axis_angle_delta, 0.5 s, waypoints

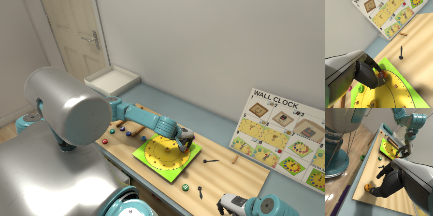R 351 -362 79, 0 0 -100, 26 96 0, 21, tips 16 21 125, 16 71 126, 6 44 74. L 515 -80 72, 0 0 -100, -100 8 0, 11, tips 15 -29 124, 16 -64 125, 7 -44 63. Base. Camera -8 -421 801, 58 52 -62, 64 -77 -4

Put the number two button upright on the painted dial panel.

right position: 0.0 0.0 0.0; thumb: 0.0 0.0 0.0; index: 0.0 0.0 0.0; middle: 0.0 0.0 0.0
left position: 0.0 0.0 -0.9; rotation: 0.01 0.00 -1.00 2.9; gripper: 0.0; thumb: 0.1 -1.1 -0.3; index: 0.1 1.0 -0.3; middle: 0.0 0.0 0.0
